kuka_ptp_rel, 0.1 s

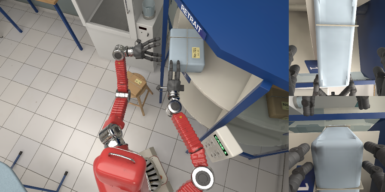R joints 112 -12 -86 77 24 -29 82, 494 396 1325, 47 88 0, 0 0 100, 88, tips 18 -52 147, 18 52 147, -18 52 147, -18 -51 147. L joints 39 46 45 102 -91 84 -22, 476 542 1324, 89 -44 8, -7 4 100, 126, tips 18 74 147, 18 -74 147, -18 -74 146, -18 74 147. Torso joints 422. Camera 169 -59 2206, 12 39 -91, 91 -41 -6

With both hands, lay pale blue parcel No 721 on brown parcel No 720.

R: PTP_REL {A1 0.67, A2 -0.41, A3 -0.68, A4 -0.07, A5 -1.62, A6 -1.19, A7 2.31}
R: GRIP(87.3)
R: SET_index({index_x 0.0, index_y 1.2, index_z 0.9})
R: SET_middle({middle_x 0.0, middle_y 1.8, middle_z 0.3})
R: SET_ring({ring_x 0.0, ring_y -1.7, ring_z 0.3})
L: PTP_REL {A1 0.13, A2 0.12, A3 -0.08, A4 0.03, A5 0.02, A6 -0.01, A7 0.14}
SET_torso({t1 -1.0})
